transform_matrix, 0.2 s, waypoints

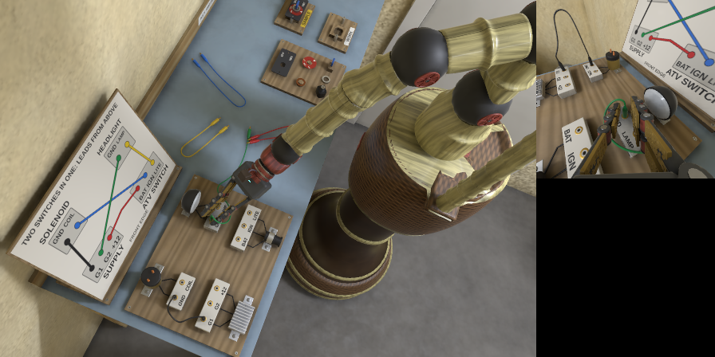R 500 424 964, 38 72 -58, 89 -46 2, 21. Base. Camera 368 781 2127, 3 -41 -91, -90 -41 15
matrix: 0.250 0.889 0.384 0.500 0.525 -0.458 0.717 0.424 0.813 0.023 -0.581 0.964; gripper: 0.021
base: 0.000 0.000 0.000

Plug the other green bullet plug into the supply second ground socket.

matrix: 0.249 0.889 0.385 0.499 0.527 -0.458 0.716 0.423 0.812 0.024 -0.583 0.966
